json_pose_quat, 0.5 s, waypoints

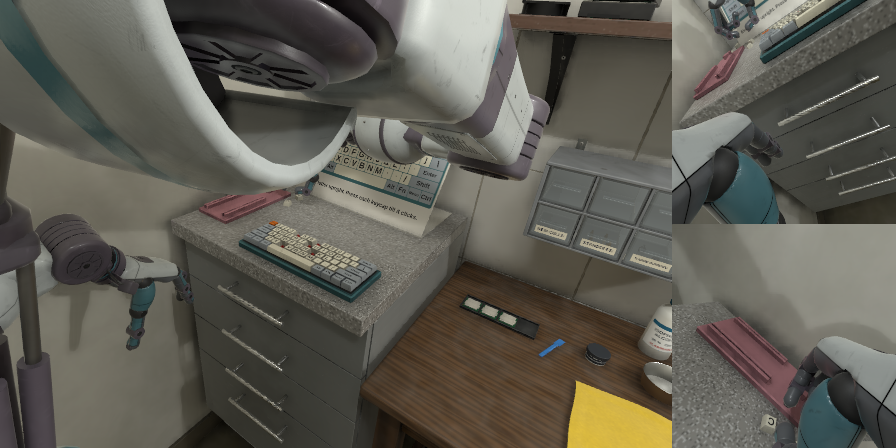R 722 126 908, 1 13 -99, 1 99 13, 9, tips 24 37 133, 26 79 135, 9 54 93. L 293 200 783, 2 2 -100, -100 1 -2, 119, tips 22 14 152, 30 -130 154, 6 -130 154. Base. Camera -162 -305 1332, 84 28 -47, 35 -93 7
{"right": {"position": [0.722, 0.126, 0.908], "rotation": [0.004, 0.007, 0.998, 0.067], "gripper": 0.009, "thumb": [0.024, 0.037, 0.133], "index": [0.026, 0.079, 0.135], "middle": [0.009, 0.054, 0.093]}, "left": {"position": [0.293, 0.200, 0.783], "rotation": [0.014, -0.702, 0.712, 0.000], "gripper": 0.119, "thumb": [0.022, 0.014, 0.152], "index": [0.030, -0.130, 0.154], "middle": [0.006, -0.130, 0.154]}, "base": [0.000, 0.000, 0.000]}

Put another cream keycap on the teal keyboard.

{"right": {"position": [0.718, 0.134, 0.878], "rotation": [0.002, -0.027, 0.995, 0.097], "gripper": 0.006, "thumb": [0.024, 0.041, 0.133], "index": [0.026, 0.076, 0.135], "middle": [0.009, 0.055, 0.092]}, "left": {"position": [0.292, 0.200, 0.782], "thumb": [0.021, 0.014, 0.152]}}
